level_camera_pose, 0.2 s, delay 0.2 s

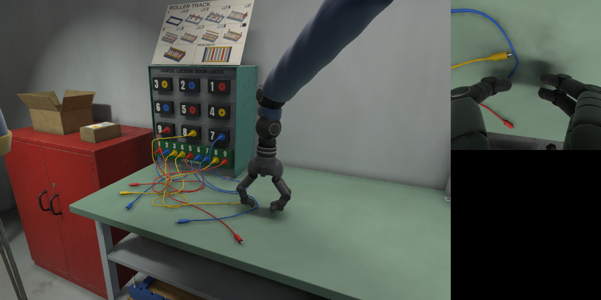R 123 440 750, -3 100 -7, 96 1 -28, 48, tips 0 -36 159, 15 34 160, -15 34 160. Base. Camera 464, 0 31 95, 100 -1 0
R531610437497600493596501472048t500500500i500500500m500500500 B500500500

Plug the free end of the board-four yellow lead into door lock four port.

R531605437497600493596501472048
